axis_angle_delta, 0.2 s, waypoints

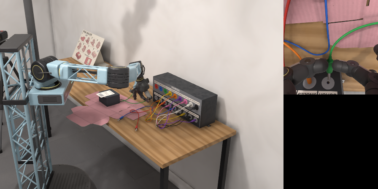R 663 263 52, 24 18 -95, -58 81 1, 6, tips 0 -17 159, 30 94 177, 0 12 160, -30 94 177. Base. Camera 612 -1929 1112, 1 91 -42, 100 -1 0

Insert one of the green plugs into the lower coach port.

position: 0.1 0.1 0.1; rotation: -0.14 -0.09 0.99 0.2; gripper: 0.0; thumb: 0.0 0.5 -0.3; index: 0.0 0.0 0.0; middle: 0.0 -0.8 -0.4; ring: 0.0 0.0 0.0
base: 0.0 0.0 0.0
